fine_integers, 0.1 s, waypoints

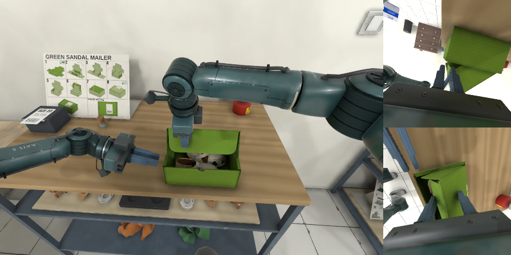R 506 52 164, 30 1 -95, 95 2 30, 51. L 452 139 110, 2 -95 -30, 100 3 -2, 13. Base. Head 4 38. Camera 115 6 496, 79 6 -61, 7 -100 0
50602,5162,16395,20390,20752,3246,5106,45218,13915,10987,13971,14611,-10481,1266,0,0,0,721,6590

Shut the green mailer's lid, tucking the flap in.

49604,5090,14395,19368,19742,4705,5895,44785,19899,11987,11765,15222,-11303,3000,-25,-1,-8,702,6590
